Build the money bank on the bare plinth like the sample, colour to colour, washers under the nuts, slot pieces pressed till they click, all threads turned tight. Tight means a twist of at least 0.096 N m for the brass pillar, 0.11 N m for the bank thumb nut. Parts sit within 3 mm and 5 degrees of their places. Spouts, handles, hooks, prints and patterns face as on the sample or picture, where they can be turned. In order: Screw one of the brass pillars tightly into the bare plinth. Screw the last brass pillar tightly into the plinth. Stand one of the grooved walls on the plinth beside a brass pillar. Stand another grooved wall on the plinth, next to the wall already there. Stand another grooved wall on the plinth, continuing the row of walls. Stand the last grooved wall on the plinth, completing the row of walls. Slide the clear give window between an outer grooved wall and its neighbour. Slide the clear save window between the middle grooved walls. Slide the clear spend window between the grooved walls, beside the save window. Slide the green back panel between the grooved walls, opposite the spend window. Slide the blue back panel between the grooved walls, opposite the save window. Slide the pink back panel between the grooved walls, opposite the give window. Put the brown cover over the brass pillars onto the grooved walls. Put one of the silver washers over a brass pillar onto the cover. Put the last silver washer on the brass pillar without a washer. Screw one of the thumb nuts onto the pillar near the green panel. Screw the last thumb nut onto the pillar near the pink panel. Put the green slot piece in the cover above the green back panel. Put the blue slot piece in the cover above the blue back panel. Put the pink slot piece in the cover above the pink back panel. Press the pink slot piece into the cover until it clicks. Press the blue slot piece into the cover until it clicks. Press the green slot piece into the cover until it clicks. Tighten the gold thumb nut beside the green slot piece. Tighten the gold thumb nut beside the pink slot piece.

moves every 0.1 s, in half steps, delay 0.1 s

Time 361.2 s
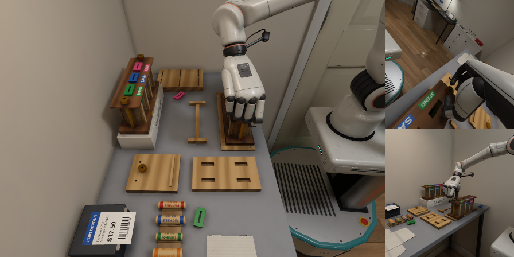C547 R531623372500600496533496406020t524537654i524596656m509562605r486557594l470555585e615531400

R502500502502498496500
hold
hold
Rt500506500i500494500
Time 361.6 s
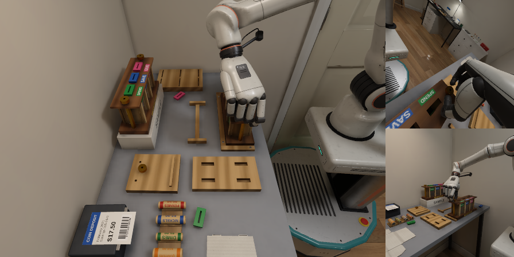C547 R531623372501600497536497407020t524537654i524596656m509562605r486557594l470555585e614532399

R502500502500502500500t500512500i501489500
Rt500501499i500499499r500500499
Rt501503498i501497498m500500497r500501496l500500497
Rt501506497i501495497m500499495r500500496l501500496
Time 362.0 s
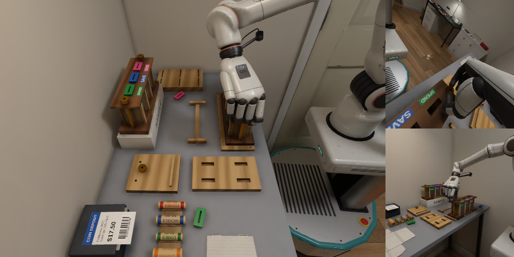C547 R531623372502600497535497406012t524543654i525591655m509562605r486557593l470556584e614532400

Rt501510497i501491497r500500496l501501496
R504498500500508500500m500500495r500500496l501501496
R502498500500520500500t501510497i501492497m500500495r500500496
R502496502500538502500m500500496r500501496l500501497
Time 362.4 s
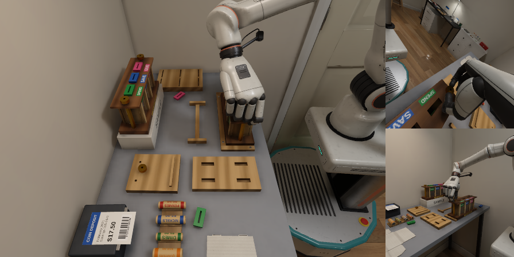C547 R531623373502600497531497405007t524545653i525587655m509561598r486557588l470556579e616531400

R502498502500556502500m500500496r499501496l500501497
R504498502500574502500i501492497m500500496r499501496l500501497
R502498502500588502500m500500496r500501496l500501497
R504498502500590504500m500501497r500501497l500501497
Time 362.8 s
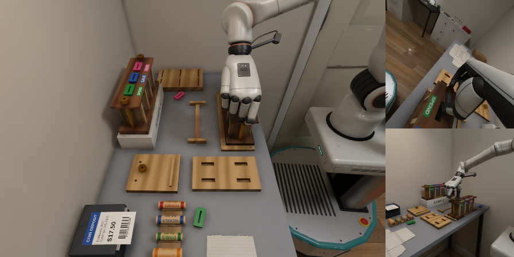C547 R531623373501600497484497401007t524546654i525587655m509561593r486558583l469558575e632527399

R504498502500580504500
R502498502500574504500m500502498r499502498l500501499
R502498500500562504500
R502498500502550504500
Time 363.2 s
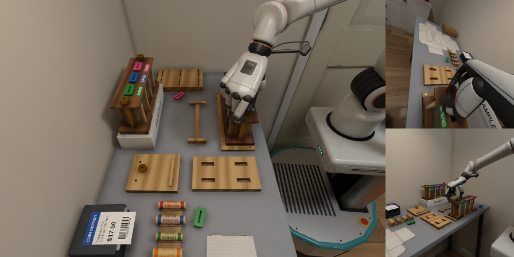C547 R532623374499600497431497427008t524546654i525587655m509563590r486560580l469559573e651526398

R502498500502544502500
R502498500502542502500
R502498502502542502500
R502498502502540502500
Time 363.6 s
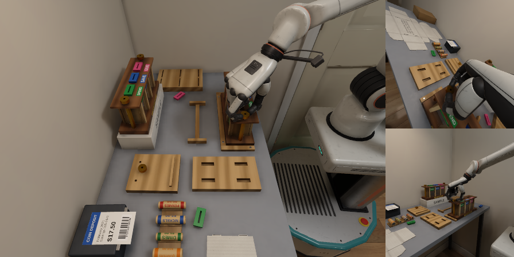C547 R532623374498600498409498458008t524546654i525588655m509564589r485560580l469560572e659527398

R502498500502536502500
R502498500502534502500
R502498500502534500500
R500498500502534500500
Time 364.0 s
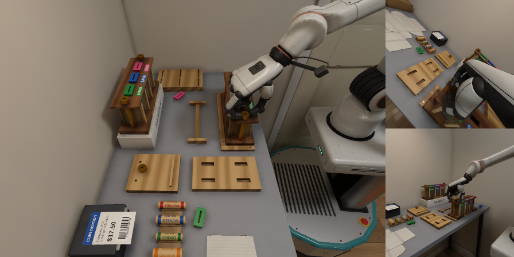C547 R532623374497600499402497481008t524546654i525588655m509564589r485560580l469560572e663528401

R500498500502536500500
R502498500502538500500
R502498502502540500500
R502498502502542500500
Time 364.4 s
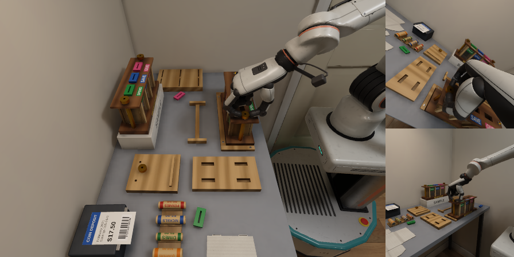C547 R533623374498600500400498509008t524546654i525588655m509564589r485560580l469560572e662528403

R500498500502542500500
R502500500502552500500
R502500500500570500500
R502498500500584500500
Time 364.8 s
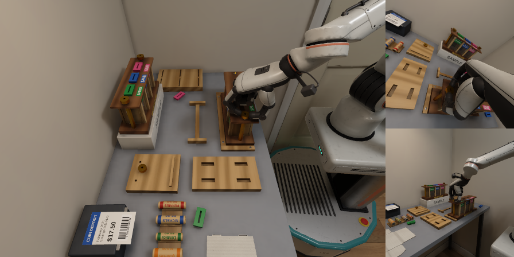C547 R533623374497600501411497546008t524546654i525588655m509564589r485560580l469560572e654526402

R502498500502590498500
R502500500502594496500
R502500500500598496500
R502500500500600498500
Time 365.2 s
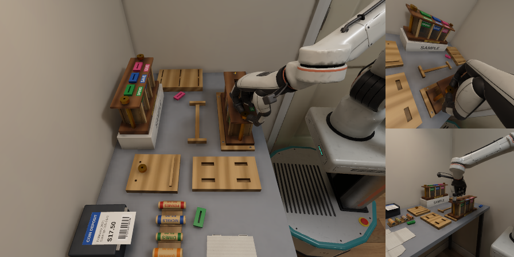C547 R533623374498600503462496592008t524546654i525587655m509564589r485560580l469560572e634527391

R502500500500600496500
R500500500498600496500
R500500500498600498500
R502500500498600498500
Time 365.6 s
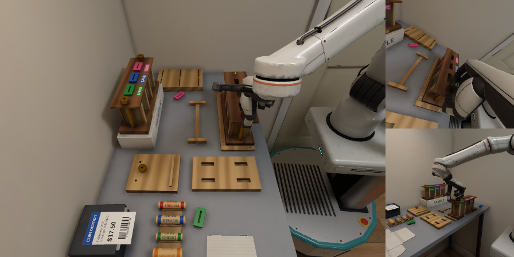C547 R533623373501600504536496593008t524546654i525587655m509564589r485560580l469560572e613534382

R502500500496600496500
R500500500496600498500
R500500500496600500500
R500498500496598500500
